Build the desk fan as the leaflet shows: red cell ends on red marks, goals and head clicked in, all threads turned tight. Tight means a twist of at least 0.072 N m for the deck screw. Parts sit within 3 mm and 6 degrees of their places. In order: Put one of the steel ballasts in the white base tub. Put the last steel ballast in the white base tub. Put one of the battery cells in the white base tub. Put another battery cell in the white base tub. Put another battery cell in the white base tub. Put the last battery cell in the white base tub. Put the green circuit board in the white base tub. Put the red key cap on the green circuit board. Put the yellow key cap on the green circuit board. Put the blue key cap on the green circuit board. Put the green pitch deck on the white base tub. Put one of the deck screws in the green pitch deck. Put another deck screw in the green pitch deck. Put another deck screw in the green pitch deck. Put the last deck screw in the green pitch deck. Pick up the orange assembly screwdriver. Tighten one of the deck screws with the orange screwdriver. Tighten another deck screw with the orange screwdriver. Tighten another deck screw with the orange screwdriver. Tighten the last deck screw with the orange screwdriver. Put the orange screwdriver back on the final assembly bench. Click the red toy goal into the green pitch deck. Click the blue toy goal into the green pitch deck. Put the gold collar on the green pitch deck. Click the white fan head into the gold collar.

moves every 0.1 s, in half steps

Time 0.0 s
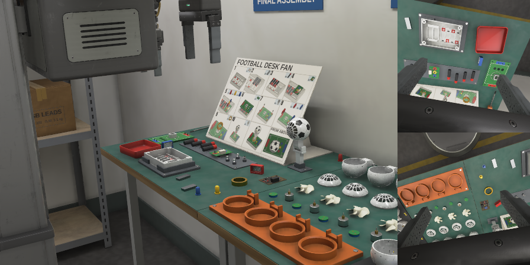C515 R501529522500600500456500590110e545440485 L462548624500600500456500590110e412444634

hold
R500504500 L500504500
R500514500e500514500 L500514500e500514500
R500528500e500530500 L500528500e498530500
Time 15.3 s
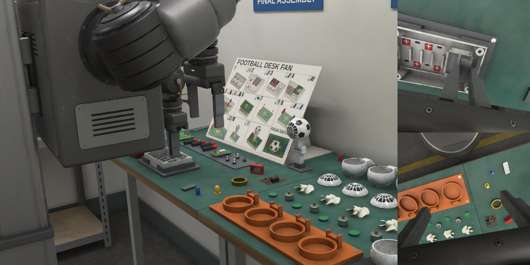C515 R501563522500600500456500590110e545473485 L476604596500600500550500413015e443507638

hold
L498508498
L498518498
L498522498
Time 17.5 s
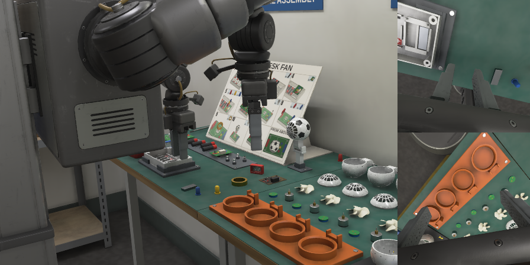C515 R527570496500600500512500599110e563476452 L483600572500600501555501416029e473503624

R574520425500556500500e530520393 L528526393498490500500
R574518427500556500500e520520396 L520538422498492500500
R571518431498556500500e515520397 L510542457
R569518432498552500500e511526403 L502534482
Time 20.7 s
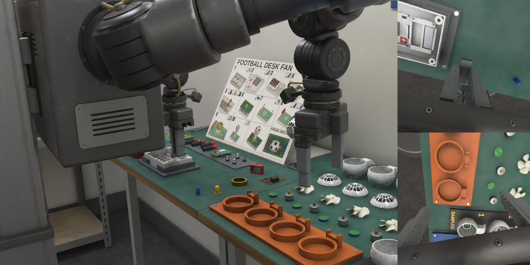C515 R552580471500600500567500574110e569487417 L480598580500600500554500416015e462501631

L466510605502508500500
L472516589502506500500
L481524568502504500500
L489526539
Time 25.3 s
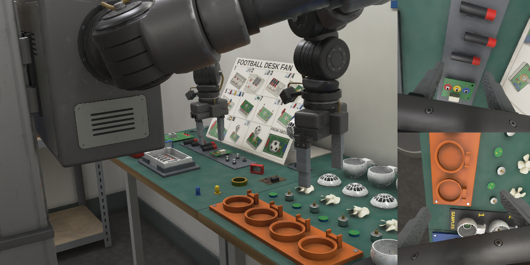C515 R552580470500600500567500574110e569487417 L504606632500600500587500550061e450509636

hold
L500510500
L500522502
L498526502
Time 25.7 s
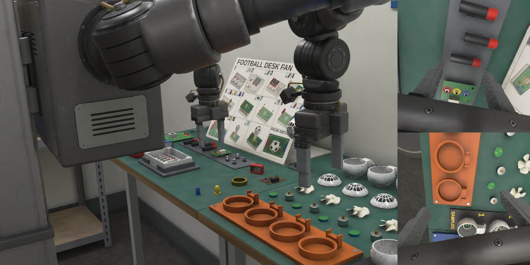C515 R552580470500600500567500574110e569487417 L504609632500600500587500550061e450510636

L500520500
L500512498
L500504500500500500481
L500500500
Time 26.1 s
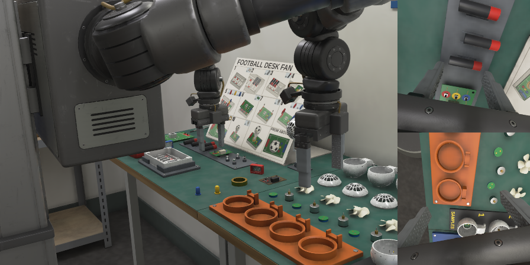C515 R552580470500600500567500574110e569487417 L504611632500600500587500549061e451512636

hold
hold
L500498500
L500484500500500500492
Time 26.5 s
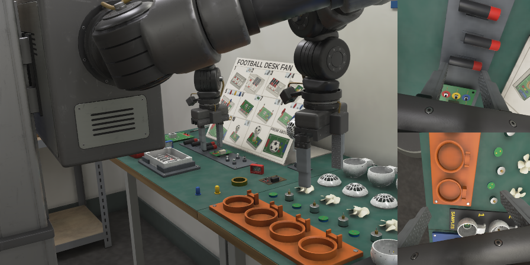C515 R552580470500600500567500574110e569487417 L504611632500600500587500549049e451512635

L494468497
L475444489
L450432477
L418442461
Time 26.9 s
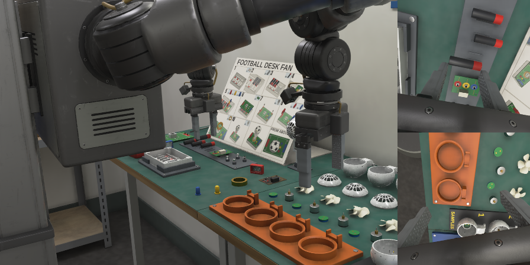C515 R553580470500600500567500574110e569487417 L499602630501600501587499549049e444507637

L390466447e403482516
L376488444
L378500444
L398512450
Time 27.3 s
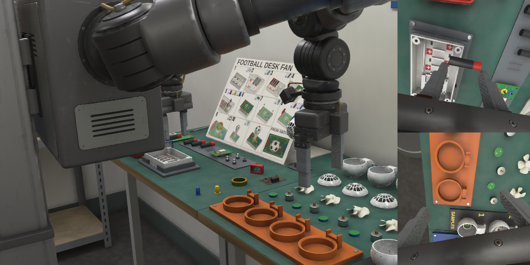C515 R552580470500600500567500574110e569487417 L474598619501600501587499549049e424506640

L418522461
L450528477
L477528489
L494518497
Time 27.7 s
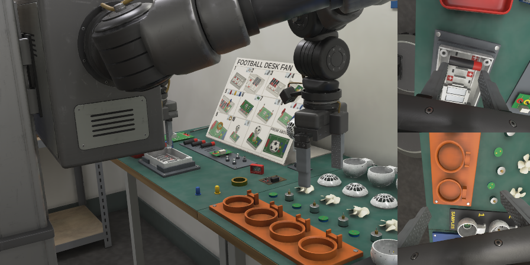C515 R552580470500600500567500574110e569487417 L465603615500600500587500549049e416510640

hold
hold
hold
L500506498505500493500
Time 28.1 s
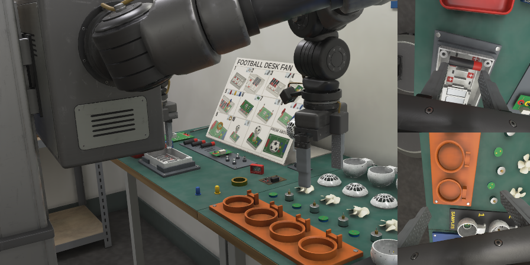C515 R552580470500600500567500574110e569487417 L465603615500600500587499549049e416510640

L502512498508500487500
L500516498511500479500
L500516498513500477500
L498514500
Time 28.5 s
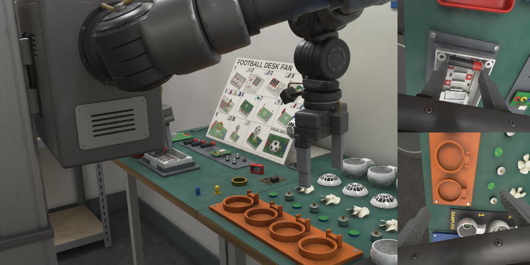C515 R552580470500600500567500574110e569487417 L465606614514599508586484549049e410513640

L500512500
L500510500
L498510498498500504500
L498508498495500509500
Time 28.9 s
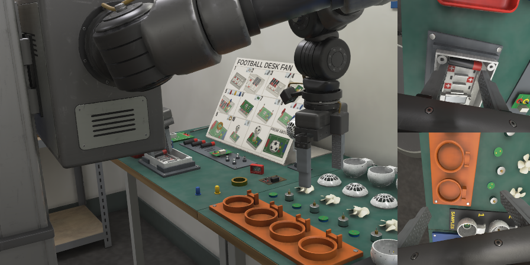C515 R552580470500600500567500574110e569487417 L465609614513599508586485549049e410514640

L498508500492500513500e532490502
L502510500490500517500
L502512500490500519500
L502510500492500513500
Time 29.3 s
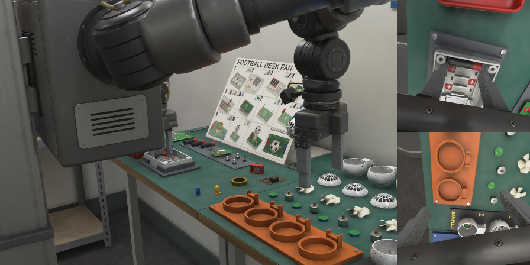C515 R552580470500600500567500574110e569487417 L465610614501600501587499550049e418512640

hold
hold
hold
hold
L502506502
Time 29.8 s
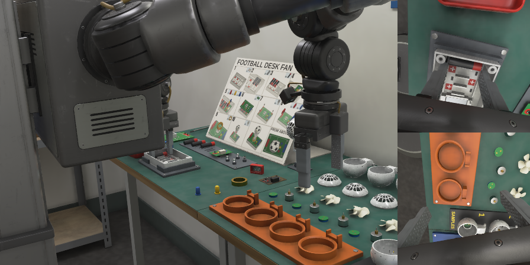C515 R552580470500600500567500574110e569487418 L465610614500600501587500550049e419512640

L502502502
hold
hold
L500504500
L500508500
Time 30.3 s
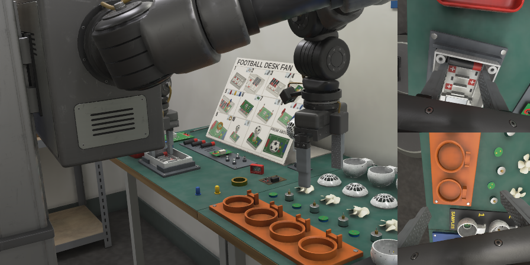C515 R552580470500600500567500574110e569487417 L465609614500600500587500549049e419512640

L500510500
hold
L500510500
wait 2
L500506500
L500500500498500500510
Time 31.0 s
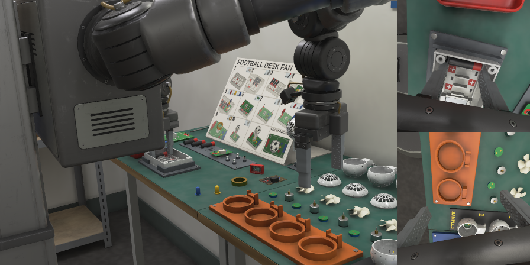C515 R552580470500600500567500574110e569487417 L465610614500600501587500550049e419512640

L500500500500500500505
hold
L500500500500500500500
L500496500
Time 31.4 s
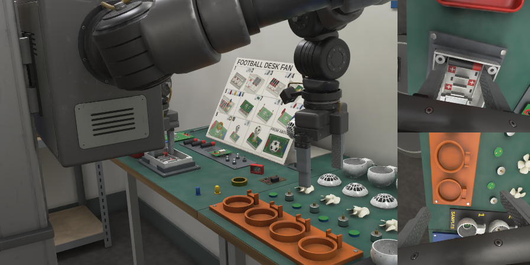C515 R552580470500600500567500574110e569487417 L465610614500600500587500550054e419512640

L500486500
L502474502
L508460515
L516450534500500500507
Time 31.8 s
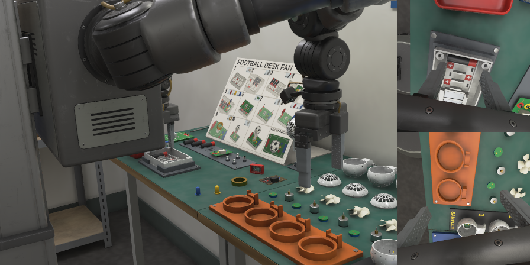C515 R552580470500600500567500574110e569487417 L466604616500600500587500550054e418510640

L532458567
L546472597
L554488614
L557496618e544488500
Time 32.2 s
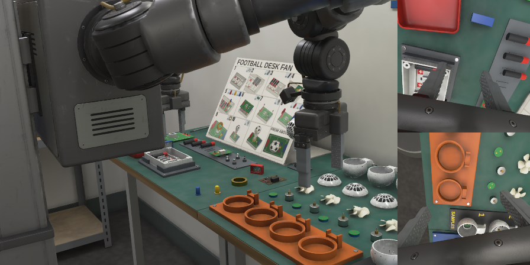C515 R552580470500600500567500574110e569487417 L476598636500600500587500550055e419507640

L554506614e555490499
L551512605
L541522586
L530532564502498500500
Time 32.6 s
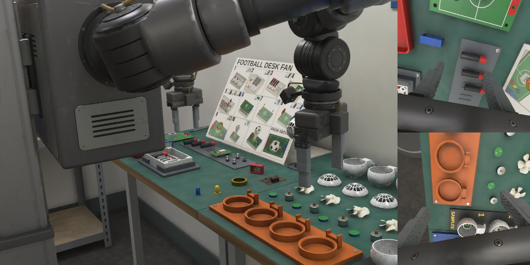C515 R552580470500600500567500574110e569487417 L485601655500600500587500550061e431507640

L517534537
L506530515
L499518504
hold
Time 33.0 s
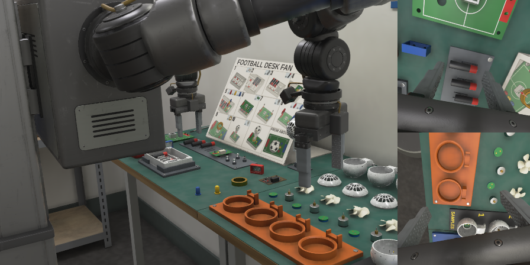C515 R552580470500600500567500574110e569487417 L486606658500600500586500550061e435510639

hold
hold
L500510500
L500522498
L500526498
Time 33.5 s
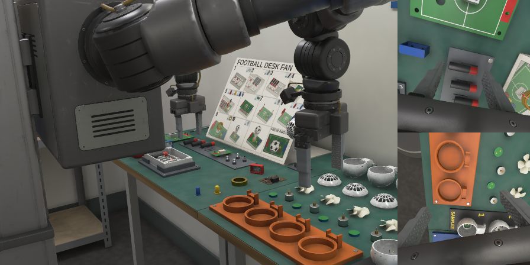C515 R552580470500600500567500574110e569487417 L486608658500600500586500550061e436511639

L500520500
L500512500
L500506500500500498481
hold
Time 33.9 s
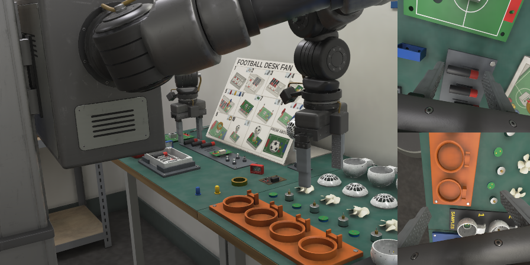C515 R552580470500600500567500574110e569487417 L487611658500600500586500550061e436513639

L498500500
hold
hold
hold
L500496500500500500492
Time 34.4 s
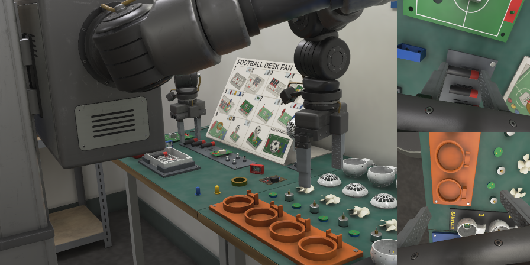C515 R552580470500600500567500574110e569487417 L486612658500600500586499550049e436513639

L500484500
L498470498500504500500
L495454489500522502500
L492448481500546502500
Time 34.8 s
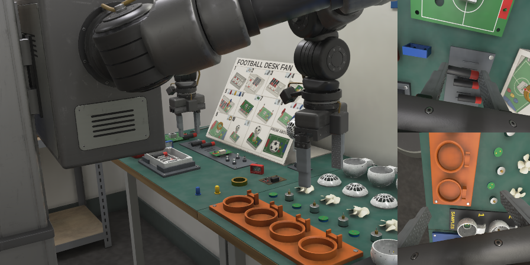C515 R552580470500600500567500574110e569487417 L486605657500600500591500542049e434510639

L487454472500568500500e476462501
L484464466500580500500e474466501
L483474461500586500500
L481482459500588502500
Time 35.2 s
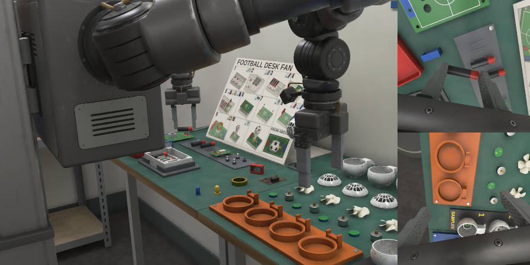C515 R552580470500600500567500574110e569487417 L483598650500600501599500487049e429504640

L481488457498590502500
L484490456498590500500
L482494455500588500500
L479496457500590500500
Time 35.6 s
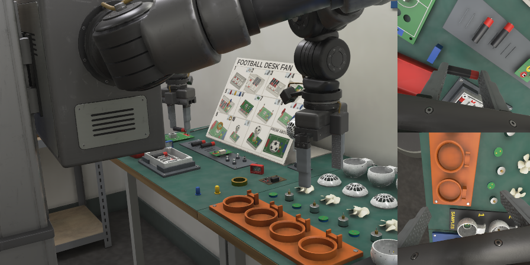C515 R552580470500600500567500574110e569487417 L479596641500600501573500432049e424502640

L480498455500590500500e486488498
L482500455500588500500e488488498
L482498455500590500500e490496499
L482500455498590502500e484514502
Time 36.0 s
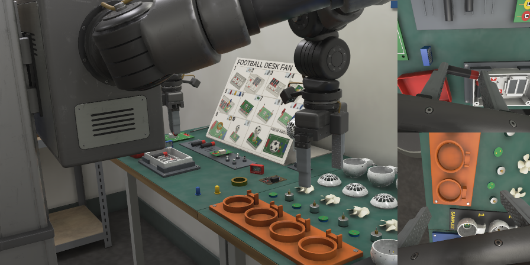C515 R552580470500600500567500574110e569487417 L475596632500600501519501402049e421501640

L481502457498588502500
L479502457500588500500
L481502457500588500500
L480504455500590500500
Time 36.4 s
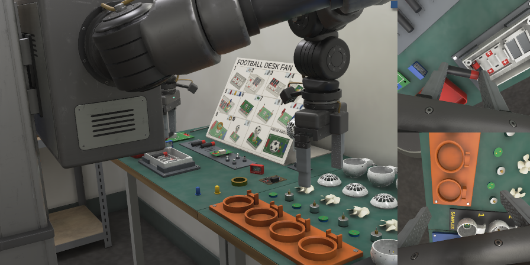C515 R552580470500600500567500574110e569487417 L471597624500600500458500409049e418503640

L482506455500588500500
L482508455500582500500e502500500
L483514459500568500500e506498501
L483520461498552502500e510506501
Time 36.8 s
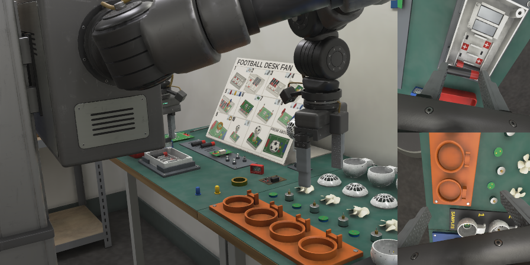C515 R552580470500600500567500574110e569487417 L468599615500600501418501443049e419503640

L489526474498528502500
L494526487500512500500
L498518498
hold
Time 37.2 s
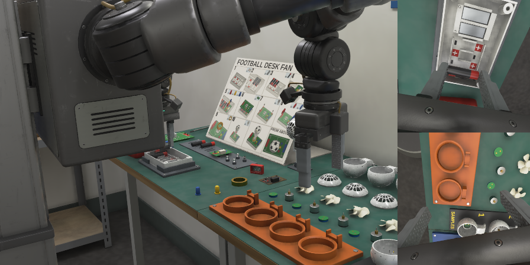C515 R552580470500600500567500574110e569487417 L466603613500600500413500451049e420506640

hold
hold
L500506500495500507500
L500512500492498515500
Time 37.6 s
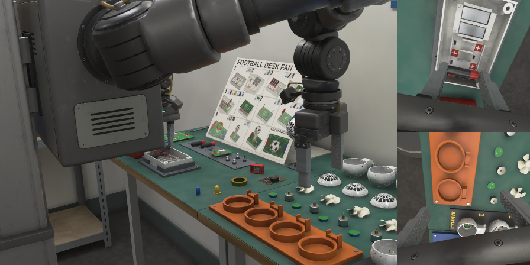C515 R552580470500600500567500574110e569487418 L466604613497600498413497450049e421506640

L500516500489498521500
L502514500487498521500
L500514498490500515500
L500512500
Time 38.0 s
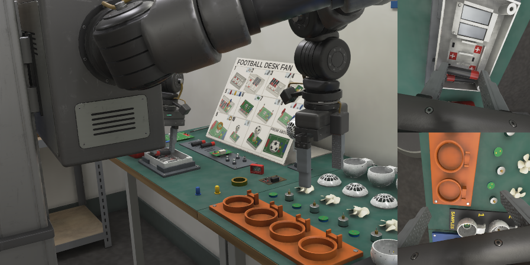C515 R553580470500600500567500574110e569487417 L467607613485599491415483450049e429507640

L500512500502500498500
L502510502503500494500
L502508500505500491500
L500508500508500487500e471516502
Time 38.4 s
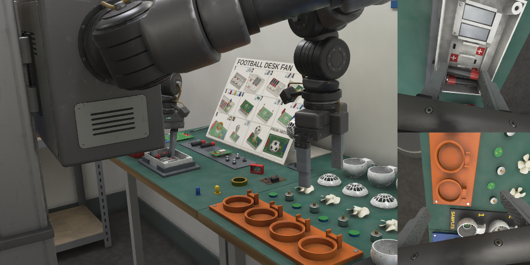C515 R552580470500600500567500574110e569487417 L467609613490599494414488450049e429508640

L500508500510500483500e457526505
L498510500510500481500e459524503
L498510500508500487500
hold
